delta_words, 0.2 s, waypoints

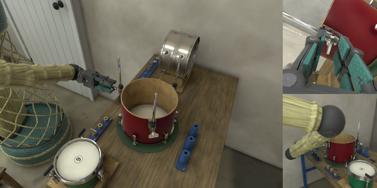R -139 620 678, 90 1 -44, -10 98 -17, 26. Base. Camera 1556, 1 70 71, 100 -2 0

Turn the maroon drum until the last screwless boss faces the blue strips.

R left 14 up 2 away 11 tipaway 4 ccw 2 tipleft 2 open 10 B500500500
